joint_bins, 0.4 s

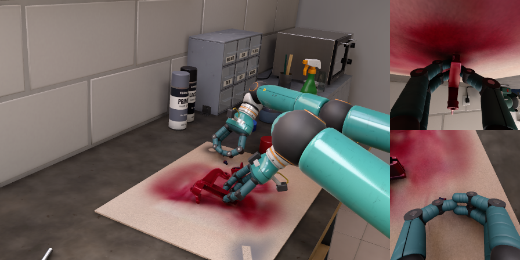R joints 119 28 123 31 110 95 161, 719 -264 23, 20 61 -77, 97 -23 6, 0, tips 0 -6 129, 12 4 130, -12 4 129. L joints 136 22 -101 84 -106 85 -152, 588 -43 27, 61 29 -74, -42 91 0, 4, tips 0 11 144, 12 -11 146, -12 -10 145. Torso joints 394. Camera 213 851 557, 45 -82 -35, -86 -50 7

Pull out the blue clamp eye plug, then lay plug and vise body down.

139 135 124 124 124 138 136 64 128 114 128 128 142 128 128 140 128 134 128 132 132 133 133 129 25 128 142 132 128 112 134 128 114 133 128
